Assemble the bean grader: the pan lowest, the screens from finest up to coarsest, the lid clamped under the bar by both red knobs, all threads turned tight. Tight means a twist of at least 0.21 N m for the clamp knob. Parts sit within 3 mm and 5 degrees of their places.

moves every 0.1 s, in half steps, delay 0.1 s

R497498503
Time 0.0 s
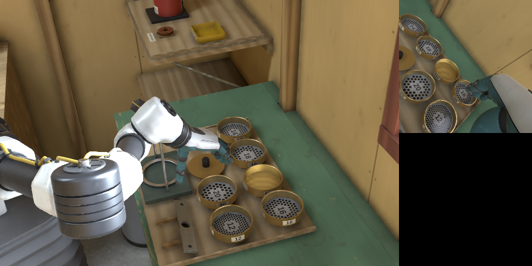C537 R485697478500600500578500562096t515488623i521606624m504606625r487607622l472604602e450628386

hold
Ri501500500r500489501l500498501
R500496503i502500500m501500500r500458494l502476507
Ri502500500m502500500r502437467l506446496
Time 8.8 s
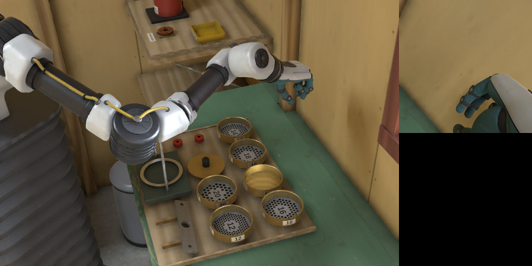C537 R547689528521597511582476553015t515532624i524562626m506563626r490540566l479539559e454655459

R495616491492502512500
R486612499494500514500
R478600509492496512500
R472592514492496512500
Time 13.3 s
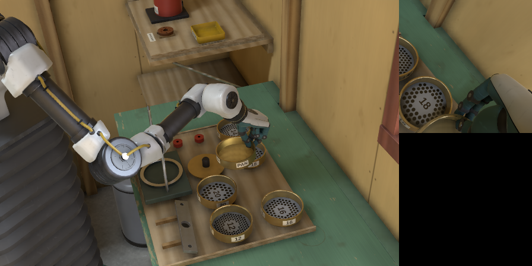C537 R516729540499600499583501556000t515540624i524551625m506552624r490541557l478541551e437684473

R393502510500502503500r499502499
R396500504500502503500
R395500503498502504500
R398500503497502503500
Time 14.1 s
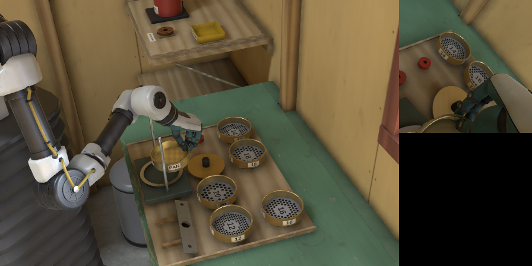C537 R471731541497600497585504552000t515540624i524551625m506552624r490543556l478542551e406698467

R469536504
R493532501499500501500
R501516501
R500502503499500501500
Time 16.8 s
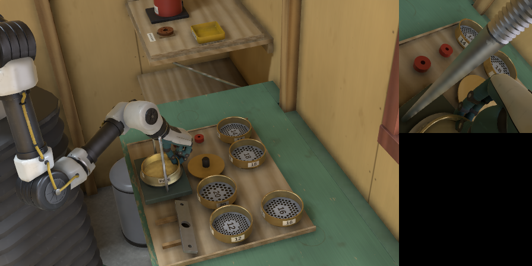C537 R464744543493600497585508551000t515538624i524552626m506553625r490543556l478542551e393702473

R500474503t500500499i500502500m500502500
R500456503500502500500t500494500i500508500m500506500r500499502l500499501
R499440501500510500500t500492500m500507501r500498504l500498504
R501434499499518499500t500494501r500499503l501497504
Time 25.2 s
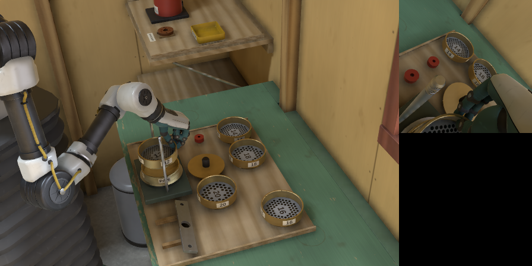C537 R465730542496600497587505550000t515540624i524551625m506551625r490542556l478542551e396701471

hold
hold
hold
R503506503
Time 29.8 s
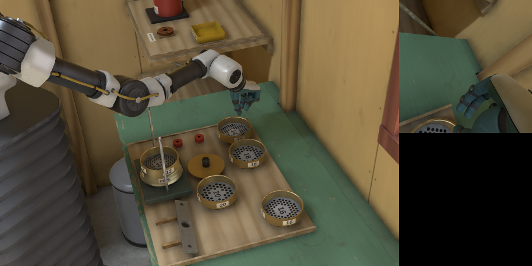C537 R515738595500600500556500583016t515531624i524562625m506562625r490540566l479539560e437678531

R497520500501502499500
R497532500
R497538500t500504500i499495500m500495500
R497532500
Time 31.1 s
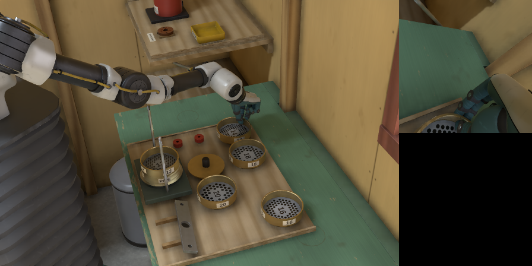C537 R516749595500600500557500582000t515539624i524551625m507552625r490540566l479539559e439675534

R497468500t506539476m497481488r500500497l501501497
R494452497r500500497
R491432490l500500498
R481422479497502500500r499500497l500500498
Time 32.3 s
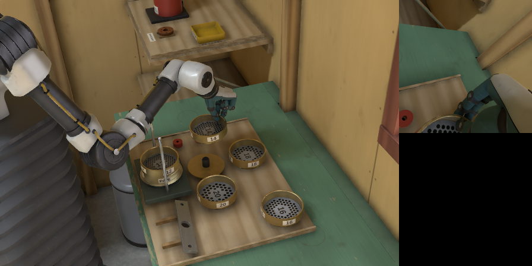C537 R495727568500600498560501580000t515540623i524550625m506551625r490542557l478541552e425696495

R425482425
R414484437498502504500
R405490451498504504500
R403496467497504503500
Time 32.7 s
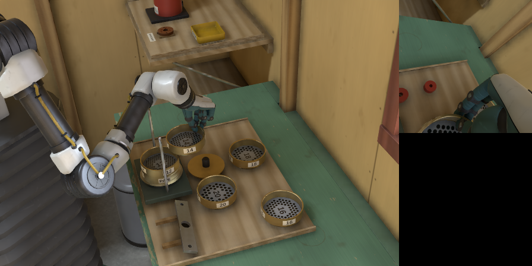C537 R478723551499600498562503579000t515540623i524550625m506551625r490543556l478542551e419694470

R420506480
R451518490
R478518496
R493508501497500503500
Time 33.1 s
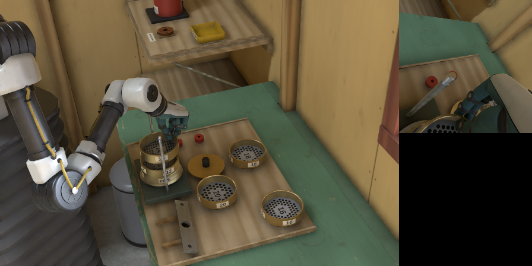C537 R462724545498600497563504577000t515540623i524550625m506551625r490543556l478542551e405697464

R500500503
hold
hold
hold
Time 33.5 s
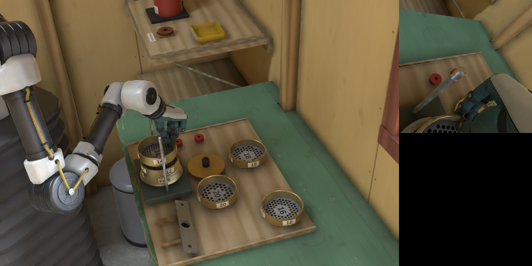C537 R461726545497600496563505577000t515540623i524550625m506551625r490543556l478542551e404697465

hold
R500498506
hold
hold
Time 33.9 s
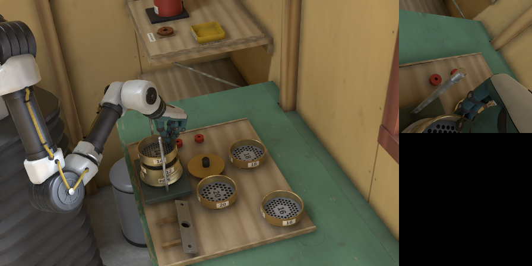C537 R461726545497600496563505577000t515540623i524550625m506551625r490543556l478542551e403698466

R500500503
R500506503501500501500
R501512504504500502500
R501514504
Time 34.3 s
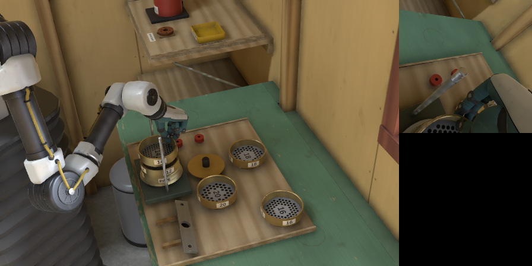C537 R461727546496600497563505577000t515540623i524550625m506551625r490543556l478542551e403698466

R500514503
R500510503
R499506501
R499502501
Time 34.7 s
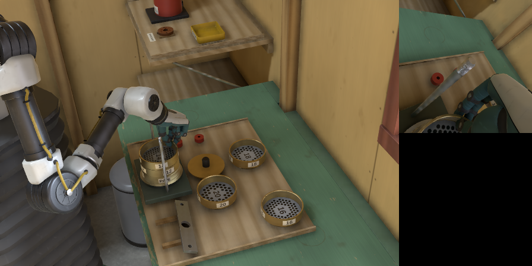C537 R462730546496600498563504577000t515540623i524550625m506551625r490543556l478542551e402698465

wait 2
R500500503t503522491i497489496m499490495
Rt499500500i500499500m500499500
R497498503t500498500i500502500m500502500
R499492501t500501500i499501500m499500500
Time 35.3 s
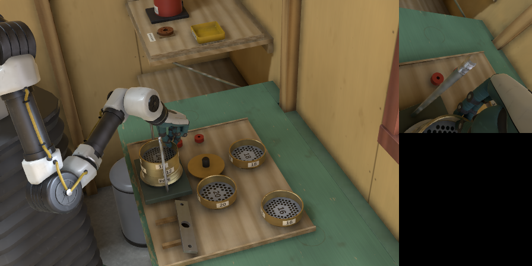C537 R462730546496600498563504577000t515538624i525551626m507552625r490543556l478542551e402698465

R499474501t500500499i500502499m500502499
R500454503t500498499i500504499m500504499
R507436499500502500500t500493500i500512500m500510500r500498504l500498504
R517434492500504500500i500509501m500508501r500499503l500499503
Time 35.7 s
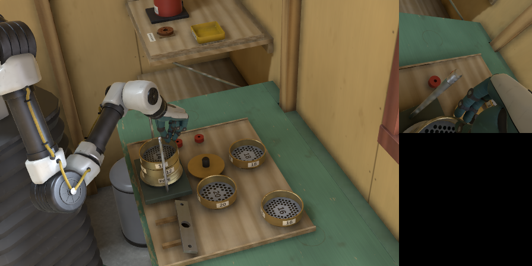C537 R462724546496600498563504577004t515536623i524554625m507556624r490543556l478542551e405697464

R541462479500506500500t500497501r500498507l501498506
R564498467500508500500r500499504l500500503
R578516462501508499500r500500504l500500503
R586518458500506497500r500500502l500500502
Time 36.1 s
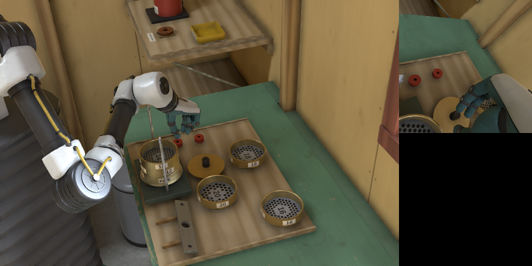C537 R473718540496600498567504574016t515531624i524562626m507562625r490541562l478540556e424682451

R587518456500506497500r500500502
R589518458501508499500r500500502
R590518457501508499500r500500502l501500501
R589518455500508497500r500499501
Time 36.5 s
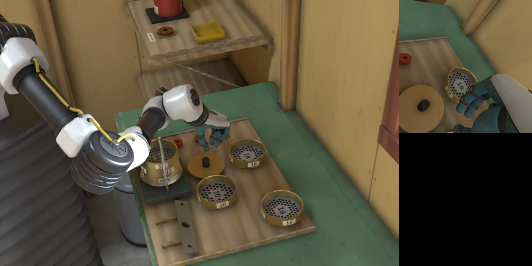C537 R493723530497600499571503570016t515532625i524562626m507562625r490541565l478540558e440659443

R587518454500508497500r500499501l500499501
R587518454500508497500l500499501
R589518455500508497500
R590518454500508497500
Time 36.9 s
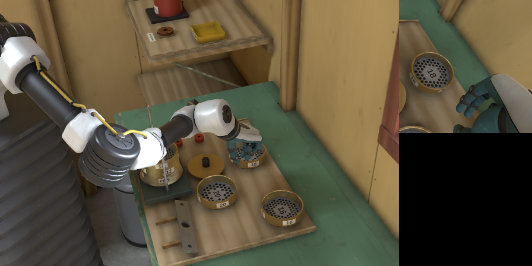C537 R513728520498600500575502566016t515532625i524562626m507562625r490540566l478539560e443657445

R589518452500508497500
R587518454500508497500
R584518456499508499500
R581518459499508499500
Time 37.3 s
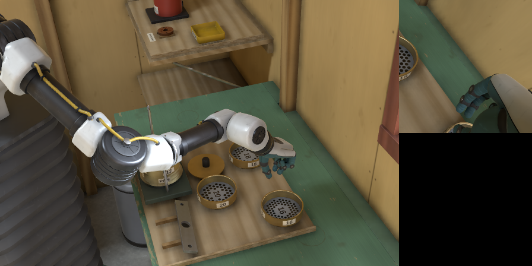C537 R534732509499600501579500561016t515532625i524562626m507562625r490540566l478539560e445665454

R561518469
R535522482499502499500
R515516492
hold
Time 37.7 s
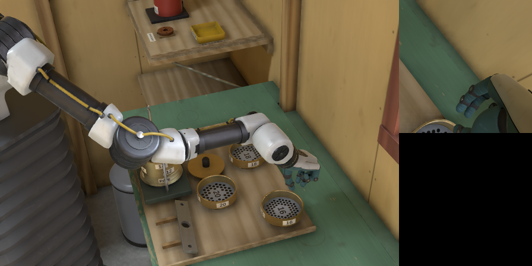C537 R546738503499600501581501559016t515532625i524562626m507562625r490540566l478539560e450670470

hold
hold
hold
hold
hold
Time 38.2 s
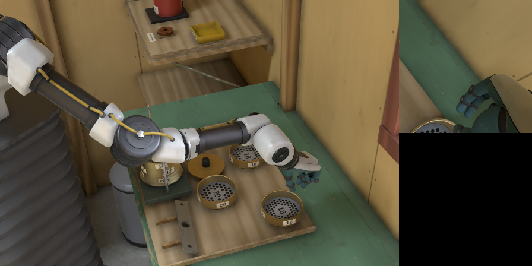C537 R546738503499600500581500559016t515532625i524562626m507562625r490540566l478539560e451670472

R497494500
R496494498
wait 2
R496496501
R496508501
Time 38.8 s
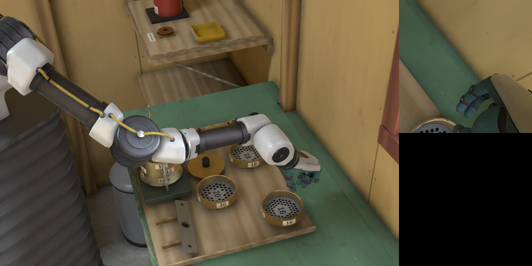C537 R546738503500600500581500559016t515532625i524562626m507562625r490540566l478539560e451670471

R496522501500502497500
R497532503
R496536504t500506500i499494500m500495500
R496532504
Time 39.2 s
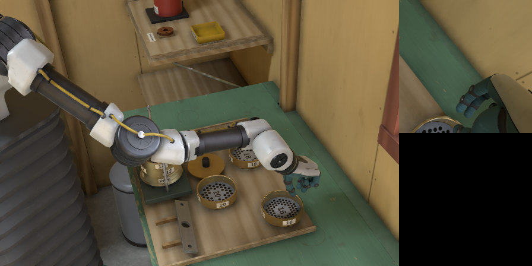C537 R546743503501600500582499558016t515532625i524562626m507562625r490540566l478539560e451672475

R496524501i500493500m500495500
R494510500t500505500i500493500m500495500
Rt500505500i500494500m500495500
R494494500t500505500m500495500
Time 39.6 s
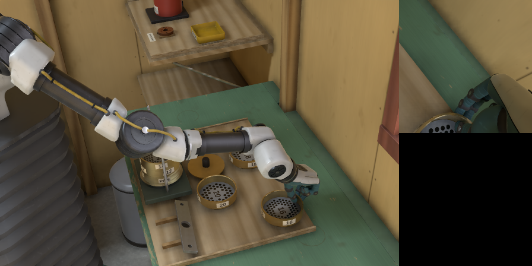C537 R546749503501600500581499558003t515538625i524555626m507556625r490540566l478539560e452673481

Rt501509497i499493497m499497498r500500499
Rt503525488i496486493m499489493r500500497l501501498
Rt506538477i494479489m498483488
R496490501t507541474i493478488m498482488r500500497l501500497
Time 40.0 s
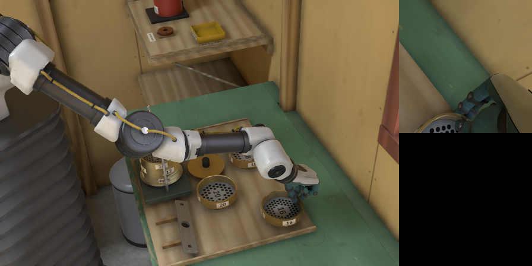C537 R546749503501600500582499558000t515540625i524552626m506553625r490540565l479539559e452673481

R496484501i494477488m497482489r500500497l500500497
R494468500r500500497
R491452502i493478489r500500497l500500498
R479444519r500500497l501501498
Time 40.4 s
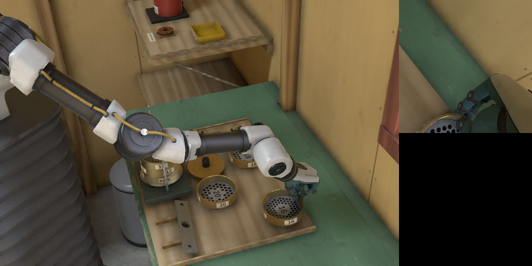C537 R546746503501600500582499558000t514541624i524551625m507553624r490540561l479540556e451673477

R463444536
R445450552499502501500r500501498l500501498
R433458566
R427462574500502503500
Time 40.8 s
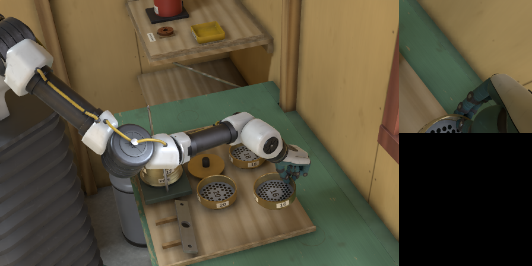C537 R539736510501600499582500557000t514541624i524551626m507553624r490540558l479541553e446672465

R428462576500504503500r499501498l500501498
R430464574
R428464576500502503500
R430464574500502503500r500502499
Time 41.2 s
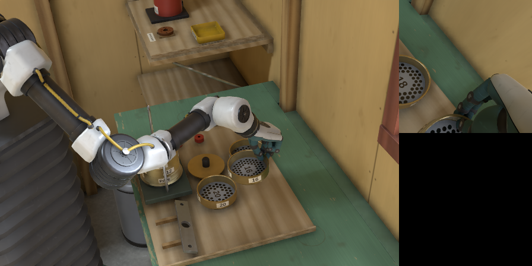C537 R523728526500600499583500556000t514541624i524551626m507553624r490541556l478542551e441675461

R430464574500502503500
R424464571500502503500
R420466564498502504500
R412470549497502503500
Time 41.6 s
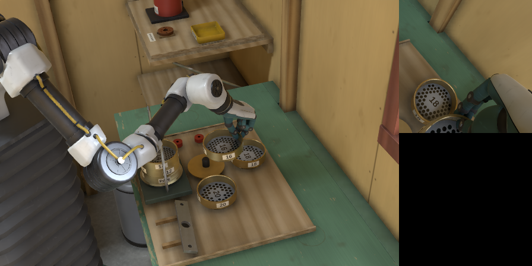C537 R507721541499600499584502554000t514541624i524551626m507553624r490543556l478542551e435684468

R404478530499502501500
R398488506500502503500
R396494486500502503500
R398496476497502503500
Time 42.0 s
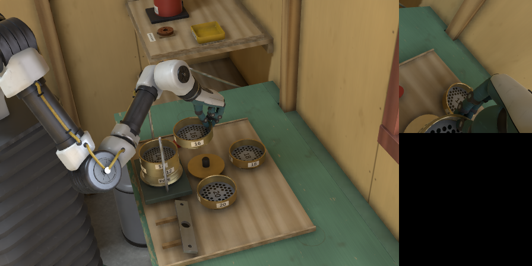C537 R486716548498600498585503552000t514541624i524551626m507553624r490543556l478542551e422694474

R404498477497502503500
R426508483
R455518492
R479516497
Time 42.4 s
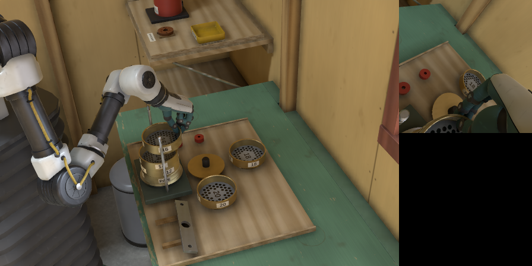C537 R467717543497600498586504551000t514541624i524551626m507553624r490543556l478542551e404700472

R494508500
hold
Rt509540475
hold
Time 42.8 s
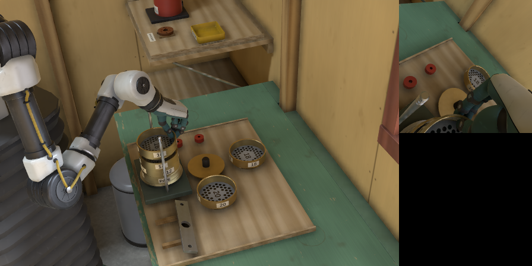C537 R464719542497600497586504551000t514541624i524551626m507553624r490543556l478542551e401700471

hold
hold
R498498504
hold
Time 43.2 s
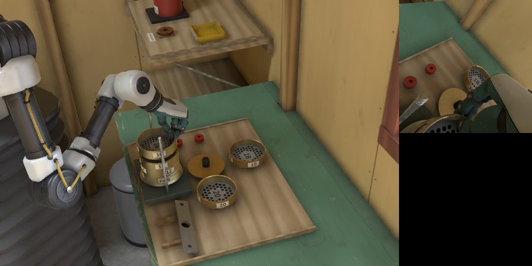C537 R464719542496600497586504551000t515541624i524551626m507553624r490543556l478542551e400700471

R498498504
hold
hold
R500506506500502503500
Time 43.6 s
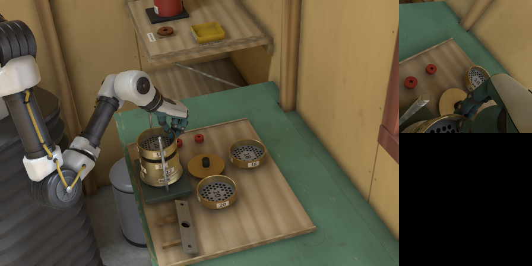C537 R464720542496600497586504551000t515541624i524551626m507553624r490543556l478542551e400701472

R500512506498502504500
R498514504
R500512503
R499510501
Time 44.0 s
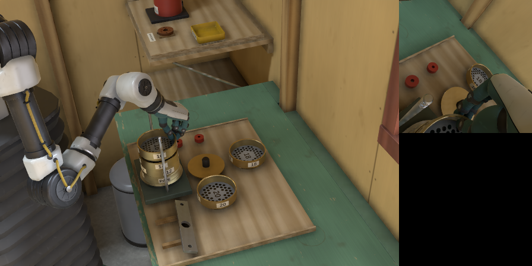C537 R464722543495600497586506550000t515541624i524551626m507553624r490543556l478542551e399701473

R499508501
hold
hold
R499500501t506532483i495483492m498486492
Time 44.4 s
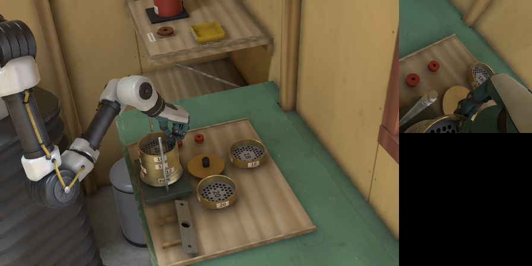C537 R464724543495600497586506550000t515541624i524551626m507553624r490543556l478542551e399701473

Rt502512496i498494498m499495498
R499498501t500499500i501501500m501501500
R499490501t501499500m504501500
R498474504t501498500i501503500m501503500
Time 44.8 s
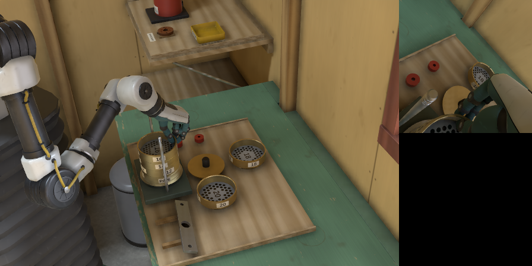C537 R464724543495600497586506550000t514539624i524552626m506554625r490543556l478542551e399701473

R498458504500498500500t501495500i500507500m501506500r500499501l500500501
R501440504500492500500t501492500i499511500m500509500r500498504l500498504
R508434506500486500500t500494500i499507500m500505501l500499503
R537468518501478499500t500497500r500499507l501498505
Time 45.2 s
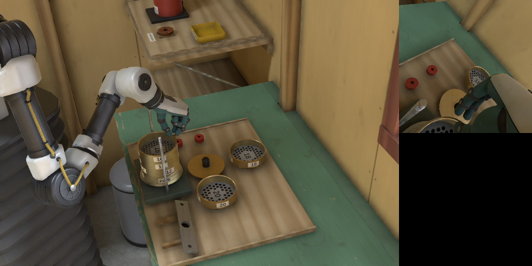C537 R464716543495600497585506552010t515534624i524559626m507560625r490542557l478541552e404700473

R566510529503472500500m499500500r500499505l500500503
R582532537503468500500r500499504l500500503
R586538538503468497500r500500502l500500502
R584538537503468497500r500500502
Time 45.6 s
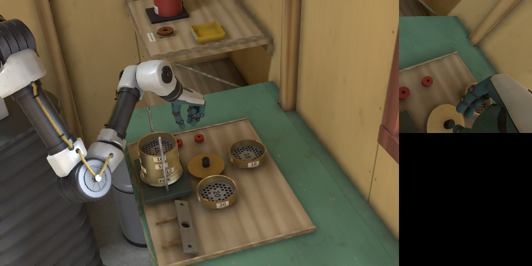C537 R477715548495600497573505569016t515531624i524562626m507562625r490540564l478540557e422693469

R584538537503468497500r500500502
R584538537503468497500l501500501
R584538537503468497500
R587538537504468496500
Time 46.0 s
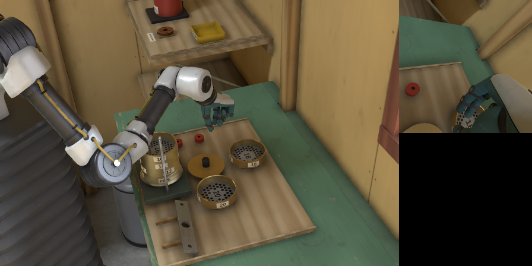C537 R496724556497600498554504584016t515531624i524562626m506562625r490540566l478540558e432690479

R583538536504468496500l500499501
R575536532503472497500
R561530529502476496500
R537528520502484496500
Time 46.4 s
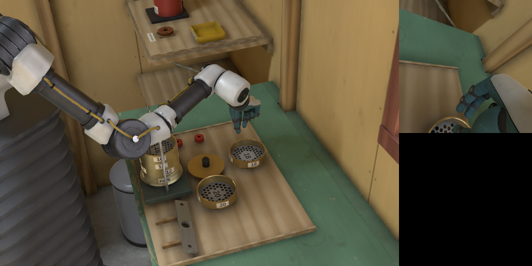C537 R514733564498600499533501594016t515531624i524562626m506562625r490540566l479539560e442685497

R517524509501492499500
R503512503
R499500501
hold
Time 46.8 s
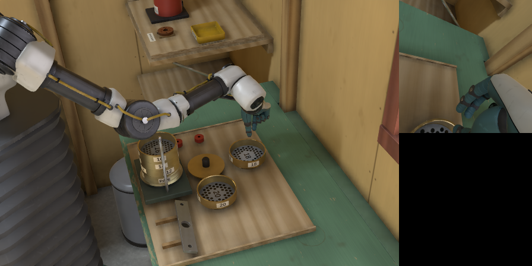C537 R520738567499600500525500597016t515531624i524562626m506562625r490540566l478539560e446680507

hold
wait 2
R497496497
hold
R497494497
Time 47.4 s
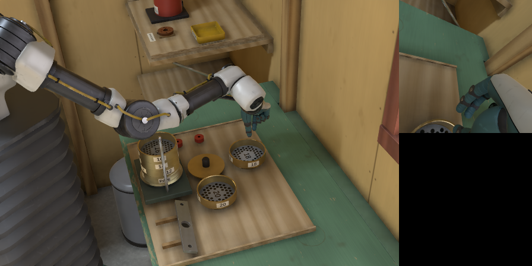C537 R520738567499600500526500597016t515531624i524562626m506562625r490540566l478539560e446680507

hold
hold
hold
R497508500499498499500
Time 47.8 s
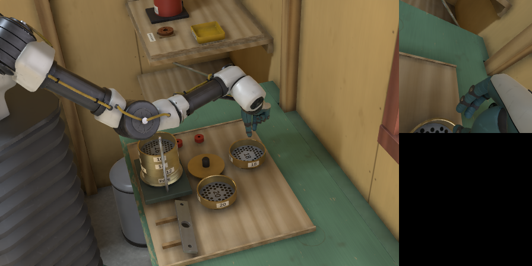C537 R520738566499600500526500597016t515531624i524562626m506562625r490540566l478539560e446680506

R496522501
R493532501
R496536501t500505500i500493499m500496500
R497534500
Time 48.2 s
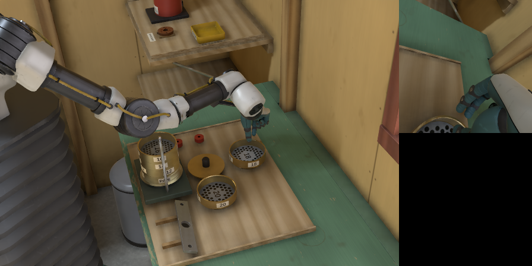C537 R520744566500600499525501597016t515531624i524562626m506562625r490540566l478539560e446680509

R497524500t500505500i500494500m500496501
R497510500t500505500i500495500m500496500
R496500498t500505500i500495500m500495500
Rt500505500i500495500m500494500
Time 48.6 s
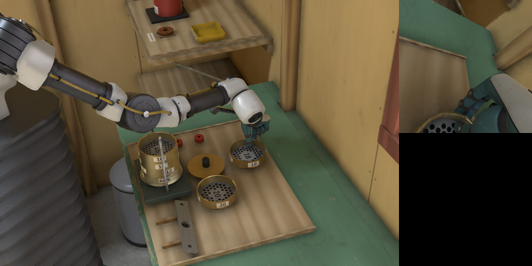C537 R520749567500600500525500597003t515538625i524554626m506557625r490540566l478539560e446679512

Ri500499500m500495500
Rt501516494i497492496m499494496r500500499l500500499
Rt504531484i495484492m499488492r500500497l501500497
R497492500t507542473i494479488m498483487
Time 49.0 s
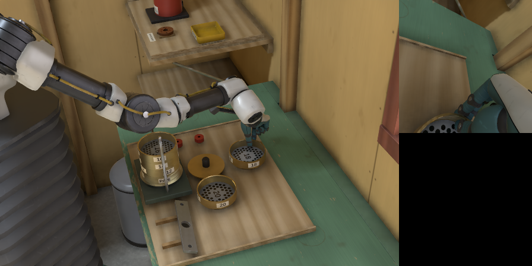C537 R520749566500600500525501597000t515539625i523551626m506552625r490540566l478539559e446679512

R497484500501498499500m498484489r500500497l501501497
R496470498t508543474i495478488m497482489r500500497l501501497
R496456498499502499500t507541475r500500497
R496436501499508499500i493478489r500500497l500500498
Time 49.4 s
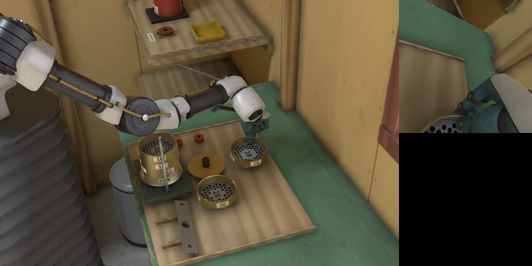C537 R520745566500600500524500597000t515541624i524551625m507552624r490540562l479540555e446680510

R492422497499514501500r500500497l500500498
R478426482499520501500
R462436470499526501500r500501498l500501498
R450438462499530501500
